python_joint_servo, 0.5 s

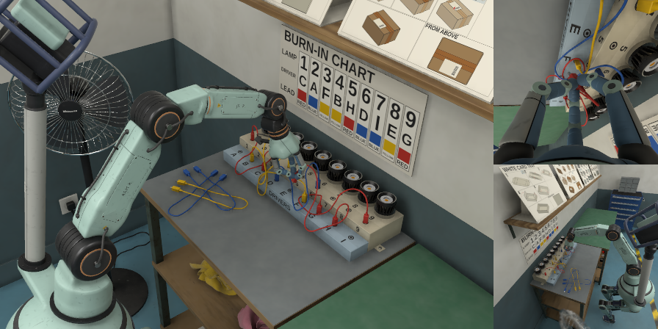R joints 1 20 77 -12 56 18, 601 -50 146, 26 -18 -95, 93 -21 30, 4, tips 0 -5 144, 12 4 146, -12 4 146. Torso joints 119. Base. Camera -354 -1086 1161, 49 65 -57, 80 -60 0
arm.servo_j([0.011, 0.346, 1.345, -0.208, 0.977, 0.318])
arm.gripper.move(0.004)
arm.move_thumb(0.000, -0.005, 0.144)
arm.move_index(0.012, 0.004, 0.146)
arm.move_middle(-0.012, 0.004, 0.146)
torso.move(0.119)
base.move(0.000, 0.000, 0.000)

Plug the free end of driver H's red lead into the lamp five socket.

arm.servo_j([-0.117, 0.415, 1.405, -0.592, 0.644, 0.897])
arm.gripper.move(0.007)
arm.move_thumb(0.000, 0.002, 0.140)
arm.move_index(-0.016, -0.003, 0.128)
arm.move_middle(0.016, -0.003, 0.128)
